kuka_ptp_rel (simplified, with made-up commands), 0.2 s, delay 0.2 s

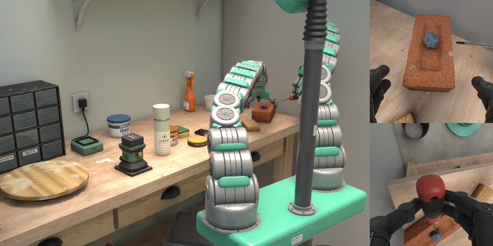R joints 30 14 13 10 -5 34 -141, 511 -638 155, 10 23 -97, -7 97 23, 26, tips 0 -21 145, 12 21 146, -12 22 146. L joints -30 21 -13 7 12 14 89, 646 -513 93, 40 -57 -72, -81 -59 1, 121, tips 0 69 146, 12 -69 147, -12 -69 147. Camera -857 1030 681, 78 -55 -30, -58 -81 -1

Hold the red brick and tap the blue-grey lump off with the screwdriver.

R: GRIP(11.4)
L: PTP_REL {A1 -0.47, A2 0.99, A3 0.29, A4 -0.51, A5 -1.76, A6 -0.22, A7 0.51}
L: GRIP(107.8)
L: SET_thumb({thumb_x 0.0, thumb_y -1.2, thumb_z 0.1})
L: SET_index({index_x 0.0, index_y 3.7, index_z 0.2})
L: SET_middle({middle_x 0.0, middle_y 3.7, middle_z 0.2})
